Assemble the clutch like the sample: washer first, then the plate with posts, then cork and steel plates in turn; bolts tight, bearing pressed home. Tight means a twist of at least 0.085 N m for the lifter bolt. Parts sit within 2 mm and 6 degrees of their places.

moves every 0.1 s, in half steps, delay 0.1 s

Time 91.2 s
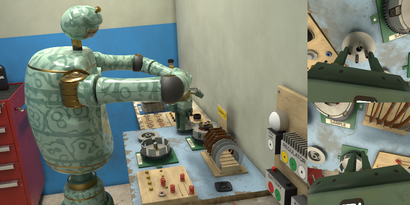C518 R523637578500600499551499414016e508572509 L529654646500600500455500411058e473584689

R609484504499540498500 L447468401501506502500
R603486505499538498500 L444472396499506503500
R583492506501530497500 L444476394498506501500
R558498505501520497500 L444478394500506500500
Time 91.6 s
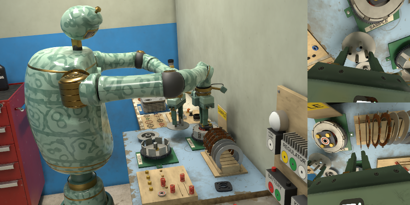C518 R547633579500600498523499403016e509571519 L518647626500600501451501413058e477580684

R534502501499512498500 L443478392500508500500
R518504500499506498500 L443480392498508501500
R507504501 L443482392498506501500
L444482396500506500500
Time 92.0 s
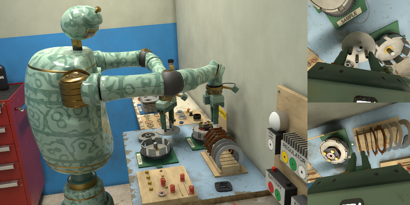C518 R556633579500600499513499401016e509572526 L507644606501600501447501415058e485576671

L450486407500506500500
L457490421498506501500
L467498443498504501500
L480502463
